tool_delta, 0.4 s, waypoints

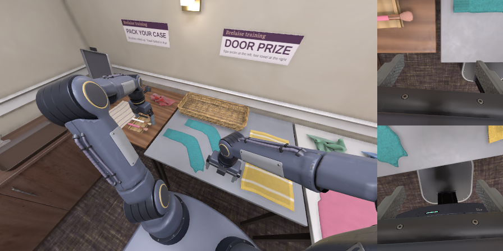R 143 563 224, 0 100 0, 87 0 -49, 110. L -247 504 508, 0 100 0, 87 0 -49, 110. Base. Camera 1518, 0 74 67, 100 0 0

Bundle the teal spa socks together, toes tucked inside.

R499501500500500500500 L499501499500500500500 B543566546
